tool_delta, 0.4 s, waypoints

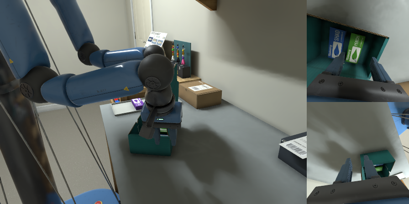R 14 316 500, 7 94 34, -98 -1 21, 34. L -6 351 764, 0 100 -1, 14 0 99, 70. Base. Camera 449, -2 38 93, 100 6 0

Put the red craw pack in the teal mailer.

R500500500500500501500 L512589490500500447500 B500500500
